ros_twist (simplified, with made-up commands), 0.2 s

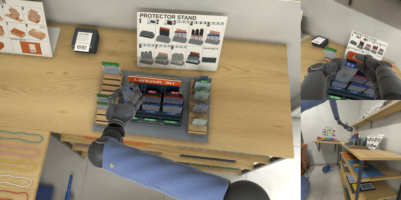R 965 49 1150, 90 -14 -42, -3 -96 27, 26, tips 0 -25 176, 15 22 177, -15 26 178. Base. Camera 518 -47 2200, 36 0 -93, 1 -100 0

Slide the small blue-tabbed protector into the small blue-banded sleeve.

twist: {linear: {x: 0.000, y: 0.000, z: 0.000}, angular: {x: 0.00, y: 0.00, z: 0.00}}
gripper: {position: 0.011}
thumb: {thumb_x: 0.000, thumb_y: 0.000, thumb_z: 0.000}
index: {index_x: 0.000, index_y: 0.000, index_z: 0.000}
middle: {middle_x: 0.000, middle_y: -0.008, middle_z: 0.003}
cmd_vel: {linear: {x: 0.000, y: 0.000}, angular: {z: 0.00}}
